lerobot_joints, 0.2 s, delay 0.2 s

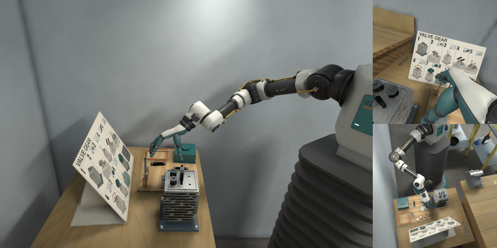R joints -19 67 106 35 -36 74, 458 -480 178, 29 31 -91, 82 -57 7, 96, tips 15 -12 123, 21 106 124, 4 106 125, -13 107 122, -28 104 102. Torso joints 401. Base. Camera 851 187 698, -52 -73 -43, -83 55 8
{"j1.pos": -18.9, "j2.pos": 67.4, "j3.pos": 105.7, "j4.pos": 34.6, "j5.pos": -35.7, "j6.pos": 74.2, "grip.pos": 100, "thumb_x.pos": 14.9, "thumb_y.pos": -12.1, "thumb_z.pos": 123.1, "index_x.pos": 21.1, "index_y.pos": 105.7, "index_z.pos": 124.2, "middle_x.pos": 4.0, "middle_y.pos": 106.4, "middle_z.pos": 125.3, "ring_x.pos": -12.5, "ring_y.pos": 106.7, "ring_z.pos": 121.6, "little_x.pos": -28.1, "little_y.pos": 104.4, "little_z.pos": 102.2, "t1.pos": 400.9, "forward.pos": 0.0, "left.pos": 0.0, "turn_left.pos": 0.0}

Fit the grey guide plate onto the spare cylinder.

{"j1.pos": -19.3, "j2.pos": 67.3, "j3.pos": 106.6, "j4.pos": 37.1, "j5.pos": -38.5, "j6.pos": 75.0, "grip.pos": 100, "thumb_x.pos": 14.9, "thumb_y.pos": -12.0, "thumb_z.pos": 123.1, "index_x.pos": 21.1, "index_y.pos": 105.6, "index_z.pos": 124.3, "middle_x.pos": 3.9, "middle_y.pos": 106.3, "middle_z.pos": 125.3, "ring_x.pos": -12.6, "ring_y.pos": 106.7, "ring_z.pos": 121.6, "little_x.pos": -28.1, "little_y.pos": 104.3, "little_z.pos": 102.2, "t1.pos": 400.9, "forward.pos": 0.0, "left.pos": 0.0, "turn_left.pos": 0.0}
